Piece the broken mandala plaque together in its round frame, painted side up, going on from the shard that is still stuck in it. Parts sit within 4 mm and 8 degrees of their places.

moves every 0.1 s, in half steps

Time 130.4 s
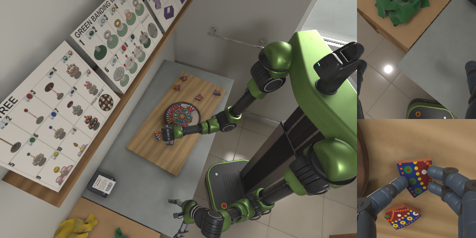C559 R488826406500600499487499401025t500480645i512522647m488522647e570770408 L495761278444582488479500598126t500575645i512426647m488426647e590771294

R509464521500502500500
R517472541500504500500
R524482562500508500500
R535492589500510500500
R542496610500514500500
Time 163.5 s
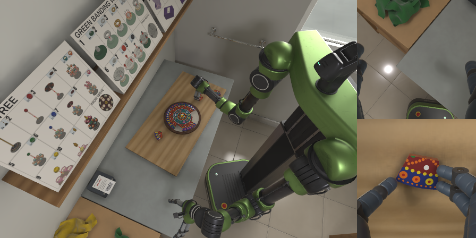C559 R541830500500600500453500412050t500466646i512534647m488533647e593774423 L495761278444582488479500598126t500575645i512426647m488426647e590771294

Rt500501500i500499500m500499500
Rt500504499i500496499m500496499
Rt500508499i500493499m500494499
Rt500508498m500493499
Rt500508498i500493499m500493499
Rt500507498i500493499m500493499
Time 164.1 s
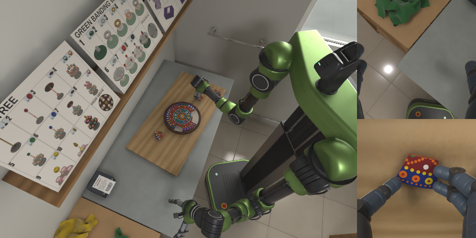C559 R541829500500600500453499412040t500472645i512530646m488529646e593774423 L495761278444582488479500598126t500575645i512426647m488426647e590771294

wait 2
R502498500 L502494500
R502486500e500486500 L502484500e500486500
R502470500e500470500 L502468500e500470500
R502452498e500454500 L502452500e500454500
R502438498e500448500 L504440499e494446497
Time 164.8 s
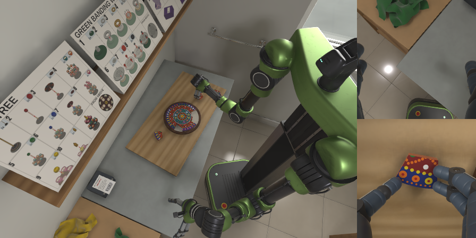C559 R541825500500600500453500412040t500472645i512530647m488529647e593770423 L495756279444582488479500598126t500575645i512426647m488426647e590766294

R502434498e500448502 L504436499e492444497
R502438500e498448502 L502440498e494446497
R502446500e498448502 L502446498e498448500
R502450500e498448502 L502450500e500448500
R502448500e500448502 L502450500e500448500
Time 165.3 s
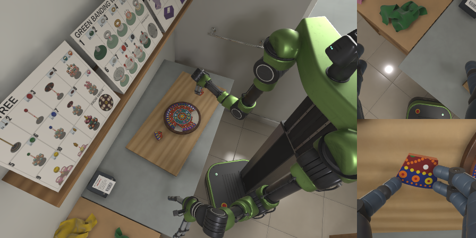C559 R541812500500600500453500412040t500472645i512530647m488529647e593759423 L495743278444582488479500598126t500575645i512426647m488426647e589755293

R502448498e500448502 L504450501e500448500
R502448498e500448502 L504448499e500448500
R502448498e500448502 L504448499e500448500
R502454500e498448502 L502456498e504450502
R502468500e498456502 L502468498e508460503
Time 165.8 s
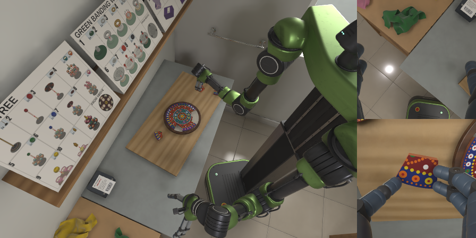C559 R541801500500600500453500412040t500472645i512530647m488529647e593747423 L495732278444582488479500598126t500575645i512426647m488426647e589743294

hold
hold
hold
hold
hold
R503496494502504502500
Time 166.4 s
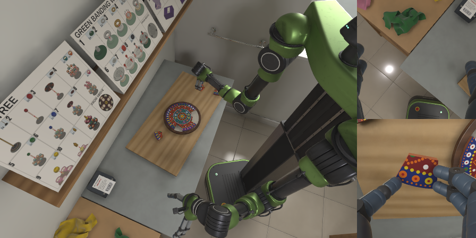C559 R541800500500600500453500412040t500472645i512530647m488529647e593744423 L495731278444582488479500598126t500575645i512426647m488426647e590741294

R501496490503510504500
R500498484509520507500
R499498476513532510500
R498500466516546516500
R497500457517556522500
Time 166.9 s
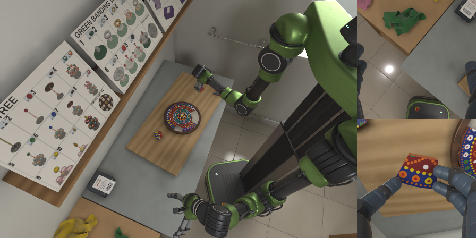C559 R541800497495600506441502419040t500472645i512530647m488529647e596745419 L495730278444582488479500598126t500575645i512426647m488426647e590741294

R498500453516562528500
R498502451516564530500
R499504449510564534500
R497504449506564533500
R497506449500566534500
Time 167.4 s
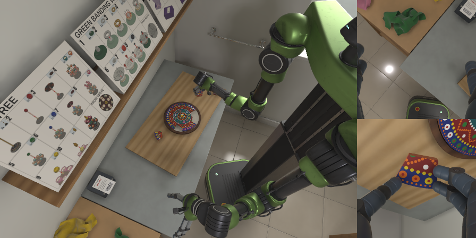C559 R540800486479595524410490458040t500472645i512530647m488529647e603745412 L495730278444582488479500598126t500575645i512426647m488426647e590741294

R495510449494566531500
R494514451486566528500
R495516449481566526500
R495518449477566525500
R495518449475564525500
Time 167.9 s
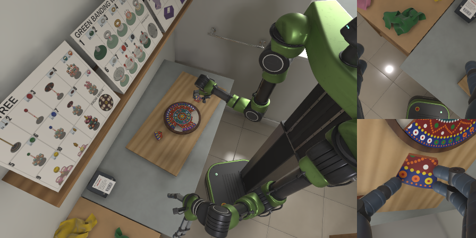C559 R538804475472592528405469509040t500472645i512530647m488529647e607745410 L495730278444582488479500598126t500575645i512426647m488426647e590741294

R495518449475564525500
R495518447473564523500
R495520447471566520500
R493520447470564516500
R493524449466564510500
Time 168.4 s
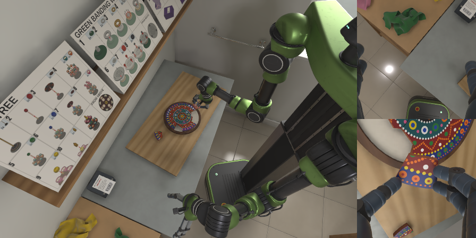C559 R537808463470593523428462558040t500472645i512530647m488529647e609744408 L495730278444582488479500598126t500575645i512426647m488426647e590741294

R492526451465564504500
R492528453464564495500
R492530453465562489500
R490532452466562483500
R492534453468562480500
